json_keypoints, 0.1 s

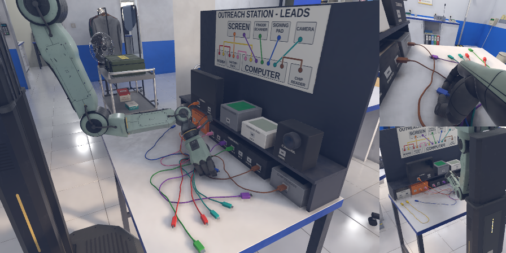R 569 -239 -2, 42 -16 -89, -37 -93 0, 4, tips 23 39 128, 24 72 131, 8 52 89, -13 48 80. Camera 172 -937 566, 35 84 -42, 92 -39 -1
{"arm": {"points": [517.9, -219.7, 104.9, 573.0, -228.3, -2.0, 564.3, -250.5, -2.1], "thumb": [22.7, 39.4, 128.5], "index": [24.3, 72.4, 130.9], "middle": [7.9, 52.3, 89.3], "ring": [-13.1, 48.4, 79.9]}}

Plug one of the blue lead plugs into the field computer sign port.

{"arm": {"points": [518.0, -220.0, 104.0, 572.4, -230.4, -3.0, 565.0, -249.1, -3.0], "thumb": [23.1, 45.4, 125.0], "index": [25.3, 63.9, 126.5], "middle": [7.9, 52.3, 87.8], "ring": [-13.1, 48.4, 77.9]}}
